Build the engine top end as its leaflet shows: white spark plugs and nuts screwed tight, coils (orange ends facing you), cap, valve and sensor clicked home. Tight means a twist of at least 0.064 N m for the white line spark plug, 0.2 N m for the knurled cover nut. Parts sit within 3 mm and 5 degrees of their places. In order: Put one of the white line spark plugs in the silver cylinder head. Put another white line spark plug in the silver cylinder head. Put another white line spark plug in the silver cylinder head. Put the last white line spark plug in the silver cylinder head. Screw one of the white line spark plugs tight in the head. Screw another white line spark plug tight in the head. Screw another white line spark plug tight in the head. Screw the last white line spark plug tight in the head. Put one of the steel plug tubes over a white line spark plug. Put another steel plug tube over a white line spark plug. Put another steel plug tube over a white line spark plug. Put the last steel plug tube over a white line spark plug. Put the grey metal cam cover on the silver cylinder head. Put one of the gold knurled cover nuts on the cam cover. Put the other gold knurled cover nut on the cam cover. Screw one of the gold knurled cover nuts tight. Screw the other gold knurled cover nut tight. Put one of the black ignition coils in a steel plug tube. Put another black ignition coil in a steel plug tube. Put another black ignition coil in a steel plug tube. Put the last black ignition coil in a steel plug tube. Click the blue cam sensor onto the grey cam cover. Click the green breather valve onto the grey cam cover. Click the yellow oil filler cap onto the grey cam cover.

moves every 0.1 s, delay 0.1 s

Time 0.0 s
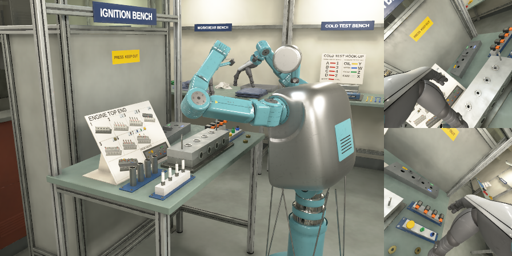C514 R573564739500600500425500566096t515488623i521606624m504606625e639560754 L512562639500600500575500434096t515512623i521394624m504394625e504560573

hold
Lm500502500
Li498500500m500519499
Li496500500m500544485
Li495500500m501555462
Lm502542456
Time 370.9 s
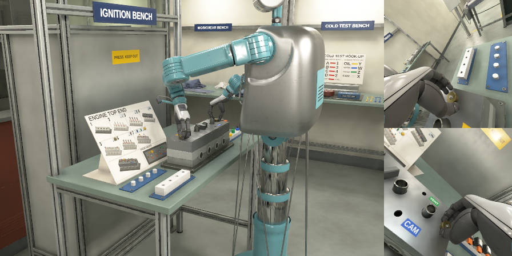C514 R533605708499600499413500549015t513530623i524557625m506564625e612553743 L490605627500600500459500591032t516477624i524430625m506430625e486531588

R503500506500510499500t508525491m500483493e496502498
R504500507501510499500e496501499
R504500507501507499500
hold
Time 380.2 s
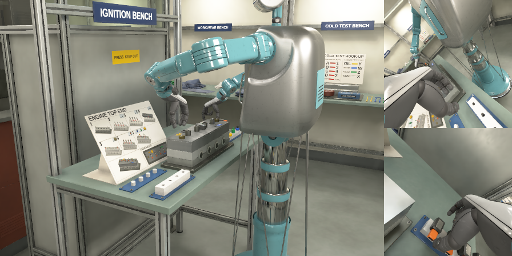C514 R527615744500600500412500547044t515506624i515587626m506543575e613537751 L487580580500600499450499414032t516477624i524430625m506430625e517512510

L499491471501461500500
L499495483500477500500
L500499494500492499500
L499500500
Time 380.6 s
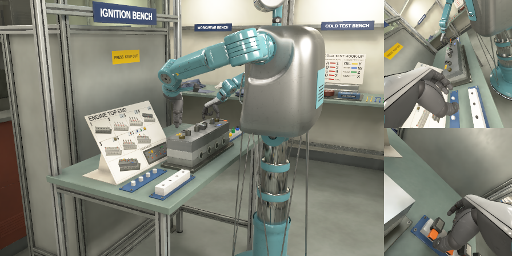C514 R527615744499600500412499548044t515506624i515587626m506543575e613537751 L487577568500600500502500400032t516477624i524430625m506430625e537507502

hold
R500501500
R500510500
R499521500 L500500500
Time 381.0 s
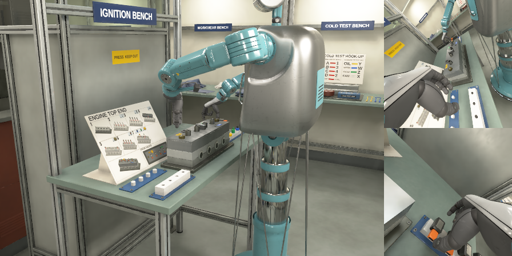C514 R527615744500600500412500548044t515506624i515587626m506543575e613537751 L487577568500600500503500400032t516477624i524430625m506430625e537507502

R499524500e492509496
R500520500
R500511500500500500500
hold
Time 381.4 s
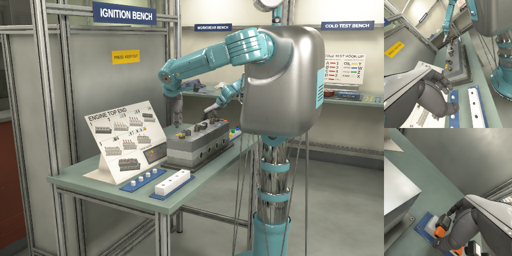C514 R527624744500600500412500548044t515506624i515587626m506543575e611540750 L487577568500600500503500400032t516477624i524430625m506430625e537507502

hold
hold
R500500500t500506500i500496500
hold
Ri500496500
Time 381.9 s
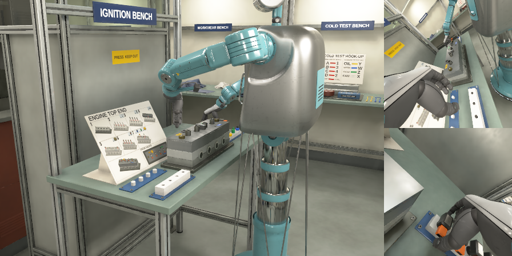C514 R527625744500600500412500548040t515509624i515585626m506543575e611541749 L487577568500600500503500400032t516477624i524430625m506430625e537507502

Rt500504500i500496500
Rt500503500i500496500
Rt500504500i500496500
R500499500t500503500m500500499
R500498500t501509499i501491499m500500497
R500493500t501515498i501485498
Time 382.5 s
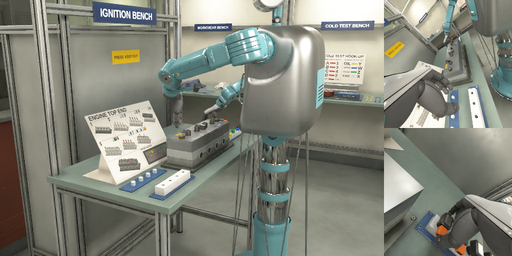C514 R527625744500600500412500548034t515513624i515581626m506543574e611541749 L487577568500600500503500400032t516477624i524430625m506430625e537507502

R500485500t501515498m500500497
R500479500t501517498i502483498m500500497
R500477500i502483498m500500497
R499475500m500500497
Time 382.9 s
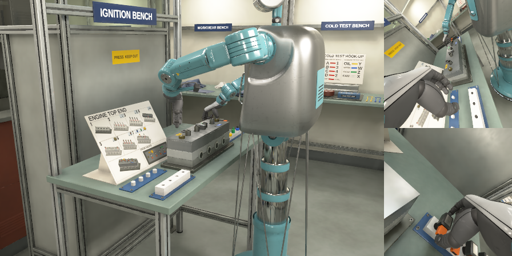C514 R527619744500600500412500548033t515514624i515580625m506543571e612538750 L487577568500600500503500400032t516477624i524430625m506430625e537507502

R499475499499500499500m500500497
R499469498499500498500
R498459496499500497500m500500497
R496452492498500497500
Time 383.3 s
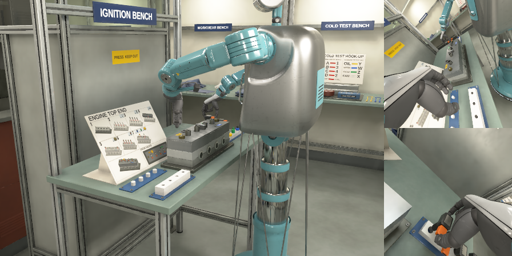C514 R527608743501600499412501548032t515514624i516580626m506544567e614533752 L487577568500600500503500400032t516477624i524430625m506430625e537507502

R494450486498500496500m500500497e492480505
R491457474498500495500
R487470461497500495500
R483484452497500495500m500501499
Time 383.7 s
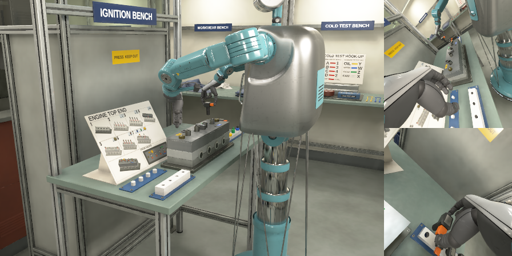C514 R525588737506600497412507548032t515514624i516580626m506544564e611526754 L487577568500600500503500400032t516477624i524430625m506430625e537507502

R482492449498500496500
R482496448498500496500e454507487
R482497447498500496500e453506483
R482498447498500496500e453506479
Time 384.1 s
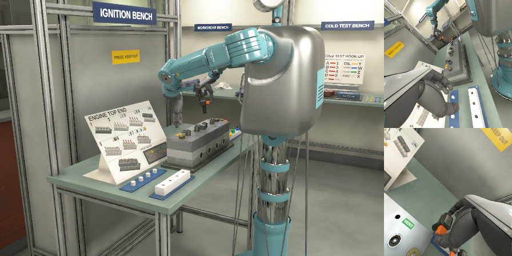C514 R518583716513599493413514547033t515514624i516580626m506544563e593529750 L487577568500600500503500400032t516477624i524430625m506430625e537507502

R483498447498500497500e455506475
R483498447498500497500e456506471
R483498448498500496500e458505468
R482498448498500496500e460504465
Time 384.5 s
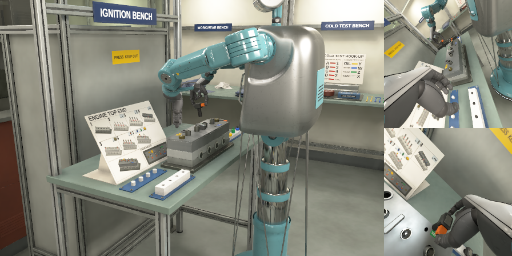C514 R510583693518598490414520547033t515514624i516580626m506545563e573531740 L487576568500600500503500400032t516477624i524430625m506430625e537507502

R482497447498500497500e463502462
R483497447498500497500
R483497448498499497500
R483498448497500497500
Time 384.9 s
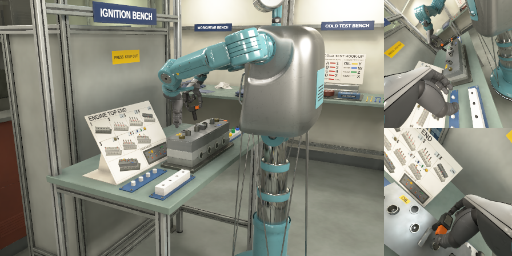C514 R503582670524596487416527546033t515514624i516580626m506545563e557532724 L487576568500600500503500400032t516477624i524430625m506430625e537507502

R483498447497500497500e475495454
R485497452498500497500e478486458
R487496462499500498500e483482465
R492496476499500499500e490486478
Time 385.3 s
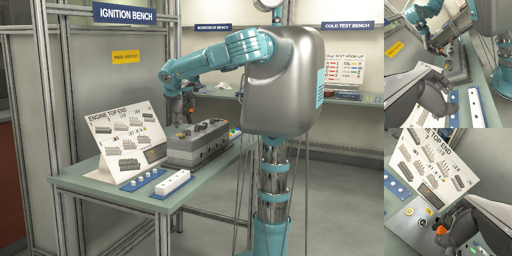C514 R496581648529594484417533545033t515514624i516580626m506545563e546530704 L487577568500600500503500400032t516477624i524430625m506430625e537507502

R497497490
R499499499
hold
R500500500
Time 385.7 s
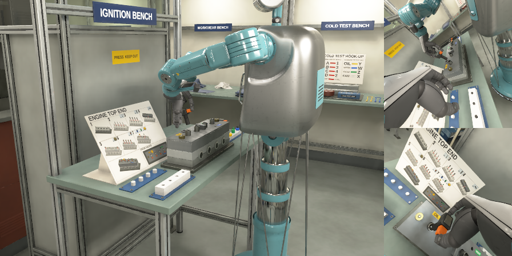C514 R494580642530594484417534545033t515514624i516580626m506545563e543526698 L487577568500600500503500400032t516477624i524430625m506430625e537507502

R500503499
R500508499501499500500
R501511499502499500500
R501511500
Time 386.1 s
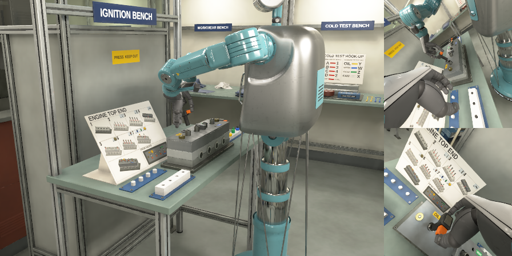C514 R494581642530594484417534544033t515514624i516580626m506545563e543527698 L487577568500600500503500400032t516477624i524430625m506430625e537507502

R500510500
R500507500
R499503500
R496501502
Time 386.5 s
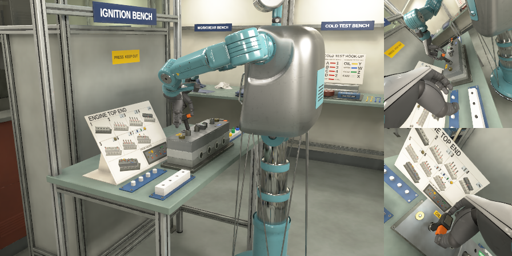C514 R494586642530594485417534545033t515514624i516580626m506545563e543529697 L487577568500600500503500400032t516477624i524430625m506430625e537507502

R497500501501500502500
R502501498504500507500
R508501496506500511500
R510502495506500512500
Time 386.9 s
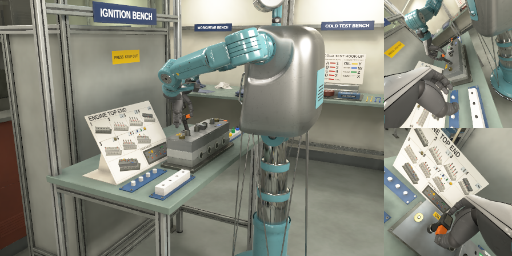C514 R493586642526596488416529545033t515514624i516580626m506545563e543529697 L487577568500600500503500400032t516477624i524430625m506430625e537507502

R510502495506500512500t502517498e502508499
R510502495507500513500e503514496
R508501496505500510500e503513496
R504500497
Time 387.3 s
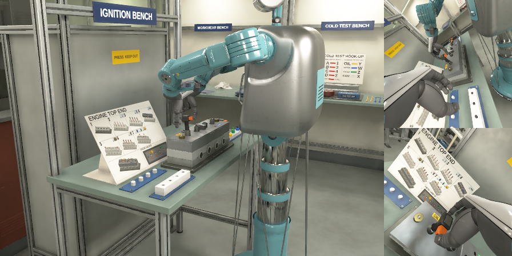C514 R497587640508600497412508547033t516514624i516580626m506545563e544533697 L487577568500600500503500400032t516477624i524430625m506430625e537507502

R501500499501500501500
R500500500
hold
R500503500
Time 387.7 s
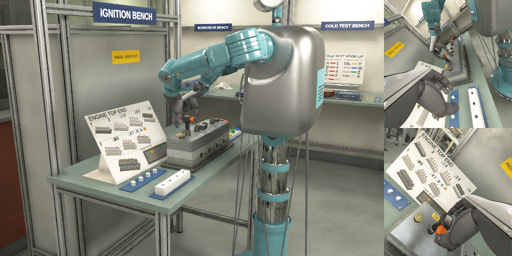C514 R497587639504600499412503547033t516514625i516580626m506545563e545534696 L487577568500600500503500400032t516477624i524430625m506430625e537507502

R501509500501500501500e505514498
R502514499e508522496
R502516499501500502500e509523496
R501515500e508520496
